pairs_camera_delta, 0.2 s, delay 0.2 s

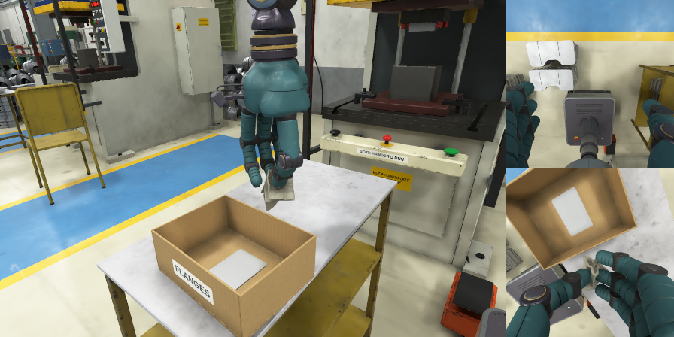R 50 15 653, 5 92 39, -35 -35 87, 3, tips 0 -11 228, 37 23 235, 0 21 232, -37 23 234. L 370 151 -39, 4 92 39, -77 -22 60, 202, tips 0 120 232, 37 -117 234, 0 -117 234, -37 -117 234. Camera 1169, -4 -92 -39

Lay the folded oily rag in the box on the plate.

R: position x=-61 y=+22 z=-52 rotation rx=-0.9 ry=-16.4 rz=-6.6 grip=-3 thumb thumb_x=+0 thumb_y=+9 thumb_z=-4 index index_x=+0 index_y=+0 index_z=+0 middle middle_x=+0 middle_y=-14 middle_z=-5 ring ring_x=+0 ring_y=+1 ring_z=+0 | L: position x=+0 y=+0 z=+0 rotation rx=+0.1 ry=+0.0 rz=+0.0
